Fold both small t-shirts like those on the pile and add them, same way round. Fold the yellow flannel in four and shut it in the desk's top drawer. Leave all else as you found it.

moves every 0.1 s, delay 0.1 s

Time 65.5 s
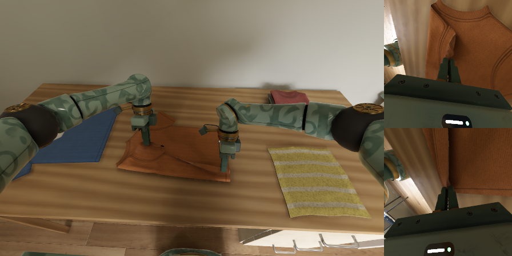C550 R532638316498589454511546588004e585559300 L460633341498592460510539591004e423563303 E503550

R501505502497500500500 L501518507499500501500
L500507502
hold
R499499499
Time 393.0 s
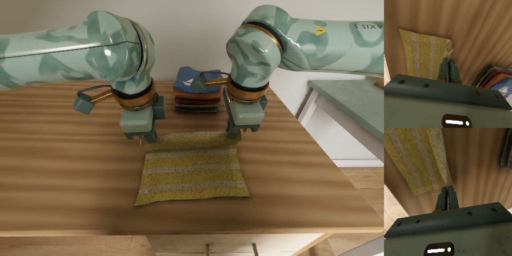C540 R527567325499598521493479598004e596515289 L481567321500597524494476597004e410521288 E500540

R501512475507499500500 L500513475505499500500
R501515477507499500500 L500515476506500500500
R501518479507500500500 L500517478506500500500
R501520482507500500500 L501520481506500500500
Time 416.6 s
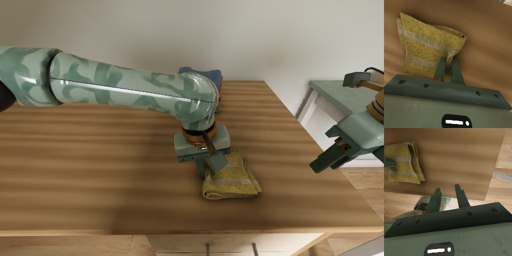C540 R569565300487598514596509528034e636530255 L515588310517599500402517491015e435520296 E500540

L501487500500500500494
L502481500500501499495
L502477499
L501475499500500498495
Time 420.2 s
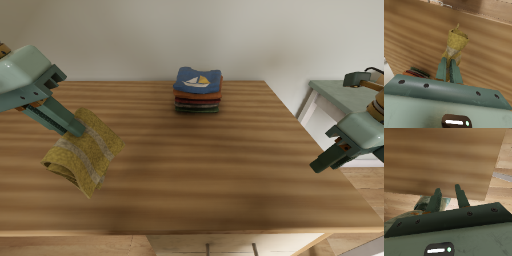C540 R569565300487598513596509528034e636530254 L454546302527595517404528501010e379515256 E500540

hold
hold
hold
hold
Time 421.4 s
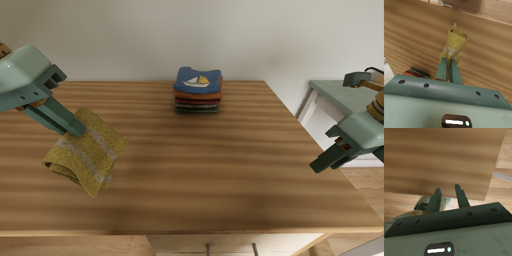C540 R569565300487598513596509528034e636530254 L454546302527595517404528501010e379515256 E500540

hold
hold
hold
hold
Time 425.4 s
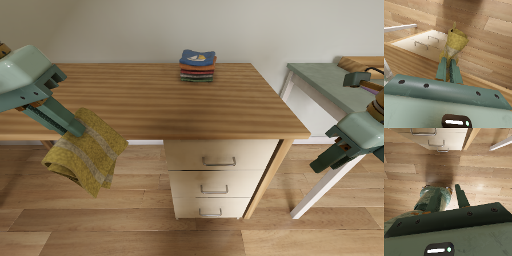C540 R569565300487598513596509528034e636530254 L454546302527595517404528501010e379515256 E500540

hold
hold
hold
hold
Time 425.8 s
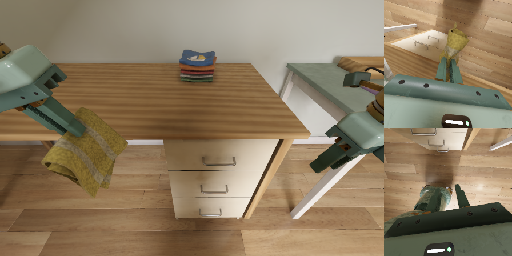C540 R569565300487598513596509528034e636530254 L454546302527595517404528501010e379515256 E500540

E494504
E477512
E461520
E459521
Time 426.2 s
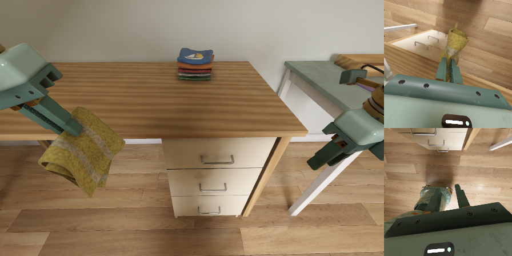C541 R567565302486598513595509530034e635529258 L452546301527595518404528499010e378515253 E498541

hold
hold
hold
hold
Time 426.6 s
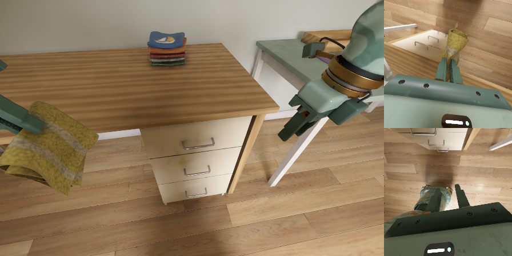C545 R556563310485598511590509543034e630528277 L442544294524595522405528485010e376514236 E490545

hold
hold
hold
hold
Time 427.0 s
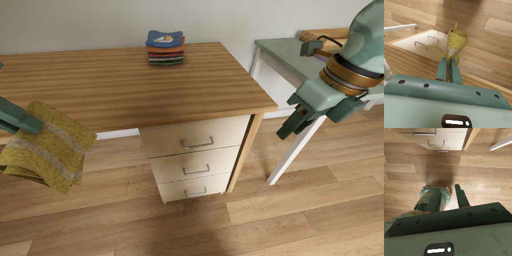C545 R556563311484598511590509543034e629528277 L442544294524595522405528485010e376513235 E490545

hold
hold
hold
hold
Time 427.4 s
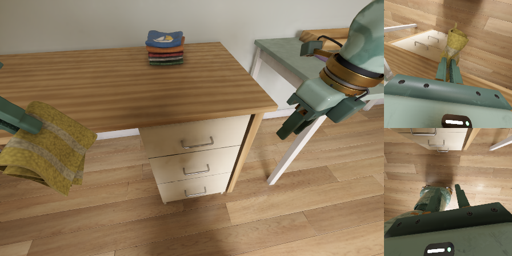C545 R556563311484598511590509543034e629528277 L442544294524595522405528485010e376513235 E490545

hold
hold
hold
hold
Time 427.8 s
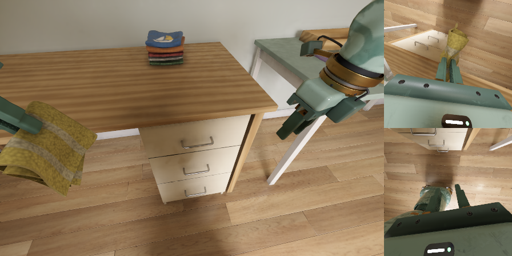C545 R556563311484598511590509543034e629528277 L442544294524595522405528485010e376513235 E490545

hold
hold
R499500500
R497501500500499501500
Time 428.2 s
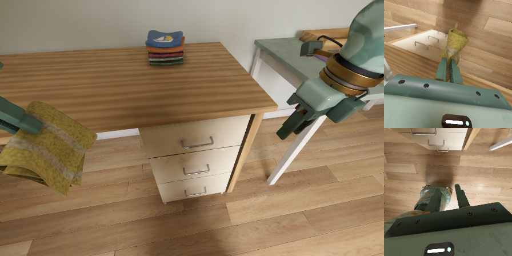C545 R556563311484598511590509543034e629528277 L442544294524595522405528485010e376513235 E490545

R493503500500497503500
R489504500500496504500
R485506501500495505500
R481508501500494507500
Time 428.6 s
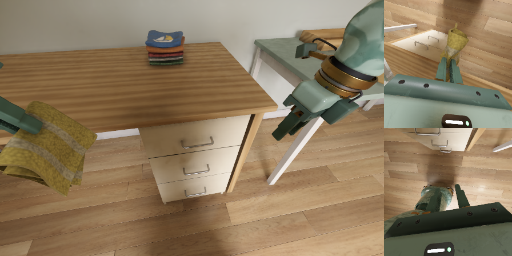C545 R553565311481598510588512546034e629529278 L442544294524595522405528485010e376513235 E490545

R476509500499493509500e497502505
R472509499499493511500e496503506
R468509498498493513500e496506507
R463510496498492516500e494508508
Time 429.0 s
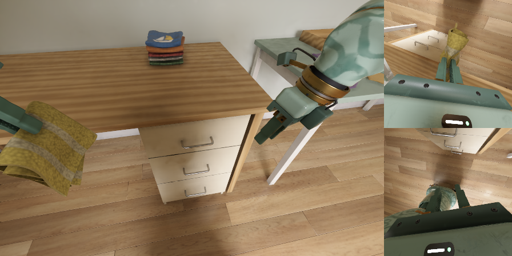C545 R543568311468595507581523554034e627530281 L442544294524595522405528485010e376513235 E490545

R460509494497493518500e494510508
R458507493496494520500e495513508
R455504492496496522500e493514509
R454501492495498523500e493515509
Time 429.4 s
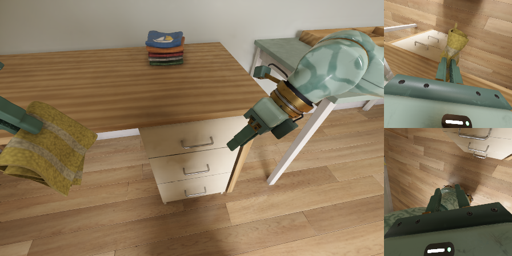C545 R528572310449586499568541560034e624534285 L442544294524595522405528485010e376514235 E490545

R455497492494499525500e493517508
R456495493492502527500e493519507
R457492496491505527500e491520508
R461490500490508527500e491522507
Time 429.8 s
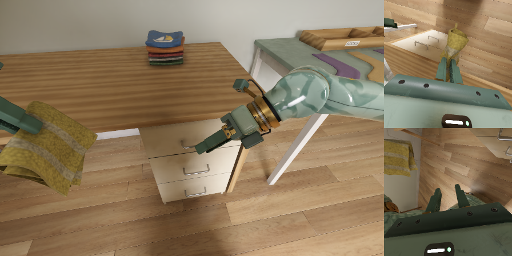C545 R507572306420559490545570556034e620541289 L442544294524595522405528485010e376513235 E490545

R466489504490511527500e491523505
R471490509489514526500e491524504
R477492515488517525500e490525503
R483496520487519523500
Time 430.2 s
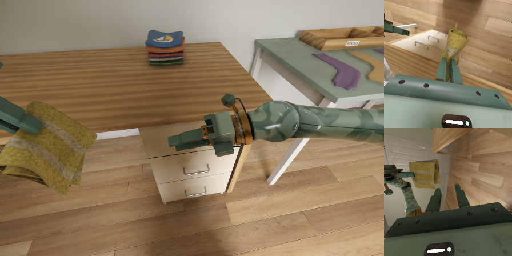C545 R492568307403524497521590539034e616550292 L442544294524595522405528485010e376513235 E490545

R490502524487522520500
R497507526487524518500
R503514527487525516500
R509521527487526512500
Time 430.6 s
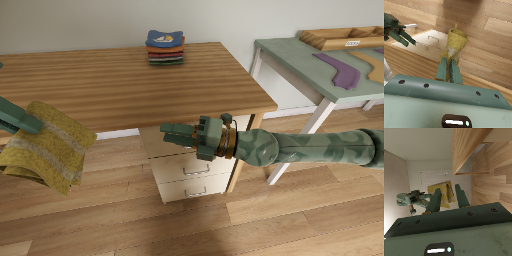C545 R487569317403496525501598517034e611561293 L442544294524595522405528485010e376513235 E490545

R514527524488527509500e489526495
R517532520489527506500e489524495
R521535516489526503500e490525492
R523537511490525501500e491524491
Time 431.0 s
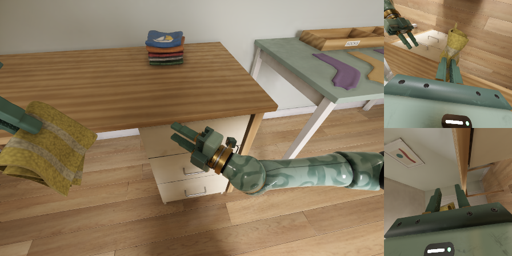C545 R492580327420491560490599501034e607572290 L442544294524595522405528485010e376513235 E490545

R525538506491524499500e491522491
R525537501491522496500e491521490
R524535496492520495500e492520489
R524532493493518494500e492518489
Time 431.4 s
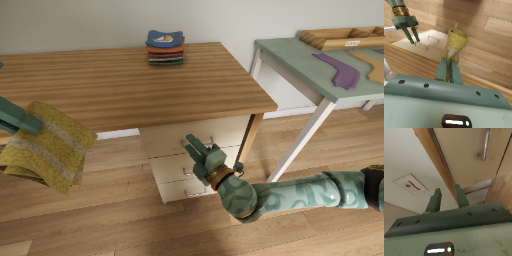C545 R502596330445502584490599491034e604581286 L442544294524595522405528485010e376513235 E490545

R522528491494516493500e493516490
R520525490495514493500e494515491
R518521489496512493500e494513491
R516518489497510494500e495511492
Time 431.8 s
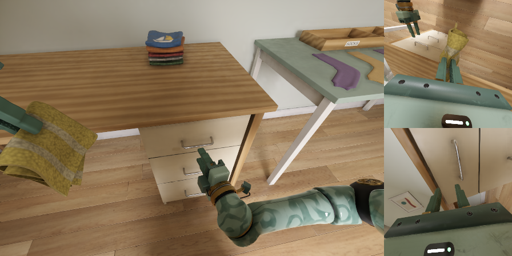C545 R511608327467514593496599484034e601588282 L442544294524595522405528485010e376513235 E490545

R513513490498508494500e496509493
R510510492498506495500e497507494
R507507494498504497500e497505496
R504504496499503498500
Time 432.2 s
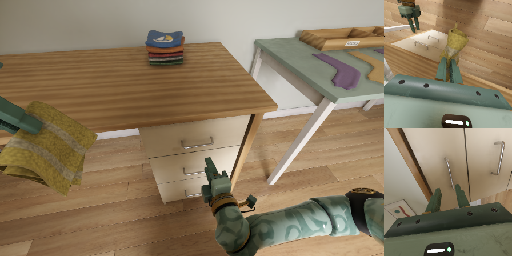C545 R517615323480520596502598481034e600592279 L442544294524595522405528485010e376513235 E490545

R502502498
hold
hold
hold
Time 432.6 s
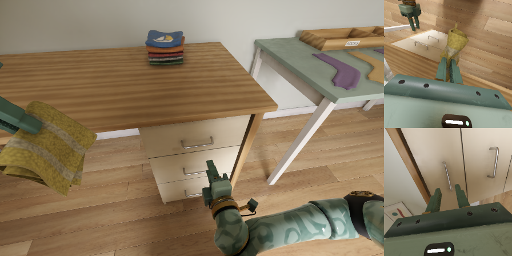C545 R518616322482521596504598480034e599593278 L442544294524595522405528485010e376513235 E490545

hold
R498501510500500500510
R495504520
R494505525
R494505525e493493513
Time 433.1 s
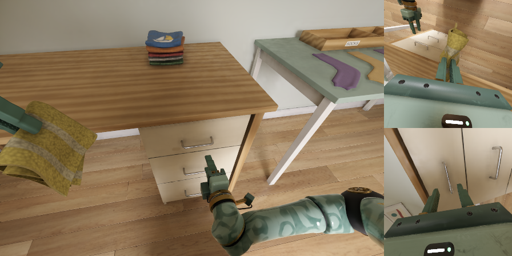C545 R517617327483521596504598480044e598592280 L442544294524595522405528485010e376513235 E490545

R494505524e492492513
R495504524e492493511
R495504524e492494510
R495504523e492495510
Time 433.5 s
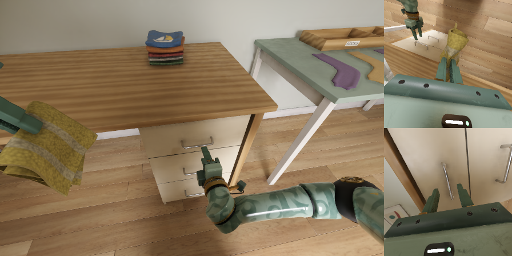C545 R514619338483521596504598480044e595589285 L442544294524595522405528485010e376513235 E490545

R497503513
R499500504
hold
R500499499
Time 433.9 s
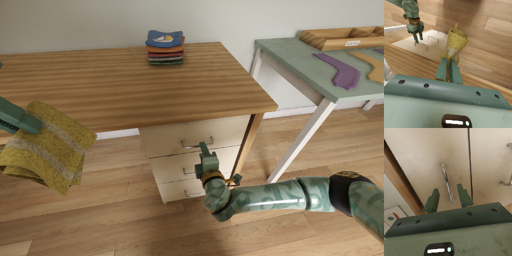C545 R513620343482521596504598479044e592588287 L442544294524595522405528485010e376513235 E490545

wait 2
R499501506
R497503513
R496503516
R496503515
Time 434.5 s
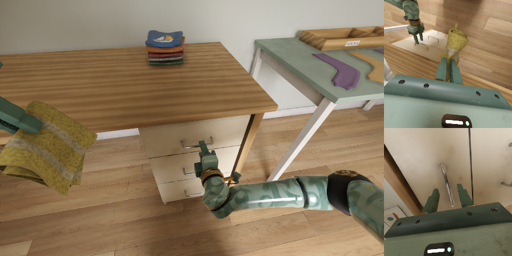C545 R513621345483521596504598480044e591588288 L442544294524595522405528485010e376513235 E490545

R497503515
R497503514
R498501509
hold
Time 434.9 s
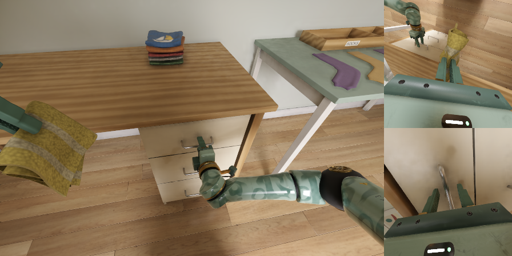C545 R511623352483521596504598479044e588587290 L442544294524595522405528485010e376513235 E490545

hold
hold
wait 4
R500500500500500500460
R500500500500500500460
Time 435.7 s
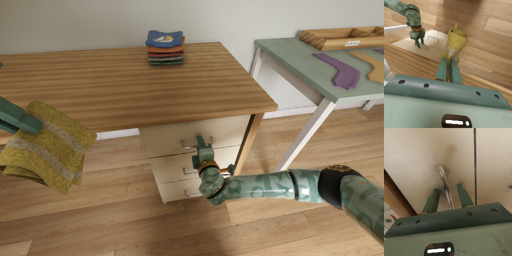C545 R511623353482521596504598479044e588587290 L442544294524595522405528485010e376513235 E490545

R500499499500500500474
hold
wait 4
R501499496
R501499493e501499500
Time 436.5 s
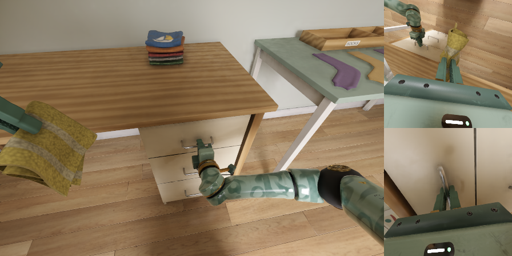C545 R511623353483521596504598479010e588587290 L442544294524595522405528485010e376513235 E490545

R502499490
R502499486
R503499481
R503499477
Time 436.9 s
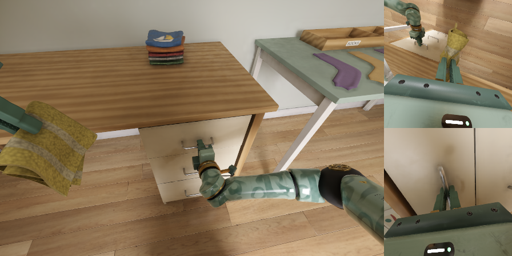C545 R511623352483521596504598480010e589586290 L442544294524595522405528485010e376513235 E490545

R504499477
R504499479
R503499481
R504499479
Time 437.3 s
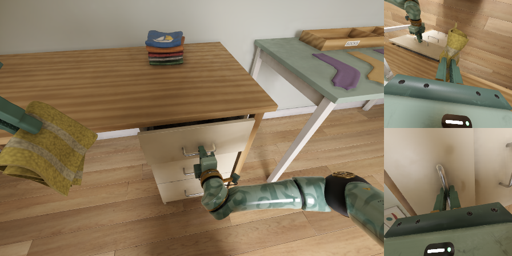C545 R512623344483521596504598479010e591589287 L442544294524595522405528485010e376513235 E490545

R504499478e505504493
R504499478
R502499485
hold
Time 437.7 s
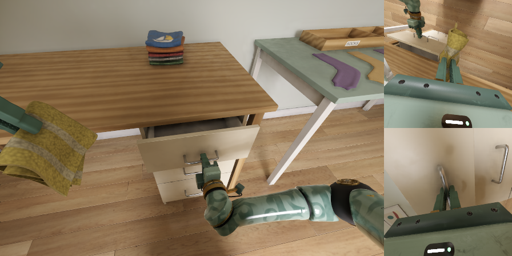C545 R514623335483521596504598479010e594591283 L442544294524595522405528485010e376513235 E490545

hold
hold
hold
hold
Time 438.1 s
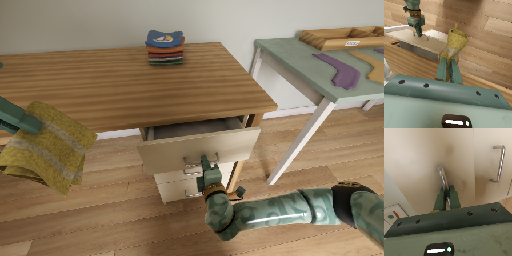C545 R514623334483521596504598479010e594592283 L442544294524595522405528485010e376513235 E490545

hold
hold
hold
hold
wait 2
